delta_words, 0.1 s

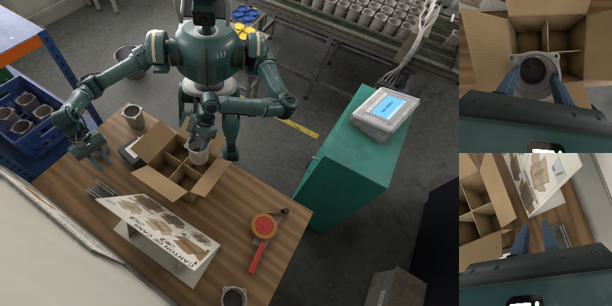R -423 831 444, 36 87 -34, -68 0 -73, 24. L -92 849 557, -26 94 -23, -65 0 76, 57. Base. Camera 1099, 4 85 52, 100 -4 0

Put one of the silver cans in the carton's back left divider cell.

R right 0 L down 10 open 10 B500500500
